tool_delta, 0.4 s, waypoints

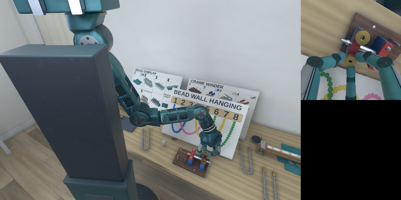R 263 657 491, 0 100 1, -81 0 58, 21, tips 0 -20 153, 16 9 152, -15 9 152. Base. Camera 738, -2 56 83, 100 3 0

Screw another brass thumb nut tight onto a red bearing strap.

R501499500500501605485t500511495i489493494m510494494 B500500500
